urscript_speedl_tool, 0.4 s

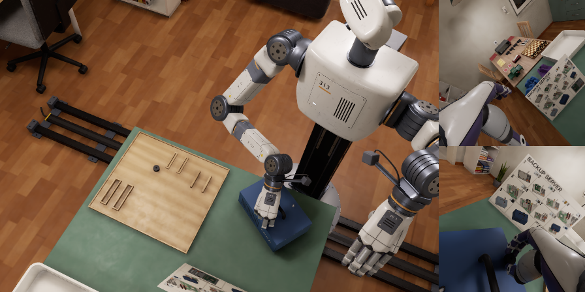R 207 1373 526, -1 100 -5, -27 -5 -96, 14, tips 10 33 123, 25 60 124, 5 65 126, -10 42 57, -22 41 51. L 336 884 285, 0 100 0, 62 0 79, 96, tips 15 12 123, 21 -106 124, 4 -106 125, -13 -107 122, -28 -104 102. Base. Camera 1487, 2 86 51, 100 -3 0

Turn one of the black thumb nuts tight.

speedl(in_tool([0.000, 0.000, 0.000, 0.01, -0.07, 1.08]), a=5) # right
rq_move(254) # right
set_thumb([0.005, 0.000, 0.000]) # right
set_index([-0.003, -0.001, 0.001]) # right
set_middle([0.000, 0.000, 0.000]) # right
set_ring([0.000, 0.002, -0.003]) # right
set_little([0.000, 0.000, 0.000]) # right
speedl(in_tool([0.000, 0.000, 0.000, 0.00, 0.00, 0.00]), a=5) # left
rq_move(0) # left
set_thumb([0.000, 0.000, 0.000]) # left
set_index([0.000, 0.000, 0.000]) # left
set_middle([0.000, 0.000, 0.000]) # left
set_ring([0.000, 0.000, 0.000]) # left
set_little([0.000, 0.000, 0.000]) # left
set_base([0.000, 0.000, 0.000])
